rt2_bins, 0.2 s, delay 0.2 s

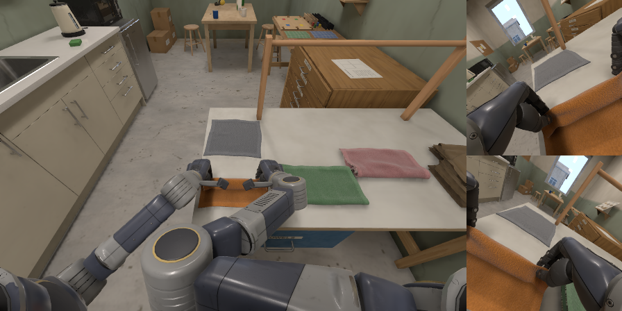R 505 -98 853, 24 15 -96, 97 0 24, 3, tips 16 34 125, 23 53 126, 3 52 127, -13 47 122, -28 49 109. L 507 87 854, 23 -15 -96, -97 0 -24, 4, tips 14 -32 126, 17 -52 126, 3 -51 127, -12 -47 122, -28 -49 109. Base. Head 0 48. Camera 112 1 1419, 67 0 -74, 0 -100 0

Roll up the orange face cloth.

0 125 128 128 129 107 128 255 128 128 128 128 128 128 128 128 128 128 128 128 128 128 128 125 128 128 128 108 128 255 128 128 128 128 128 128 128 128 128 128 128 128 128 128 128 128 128 128 128 128
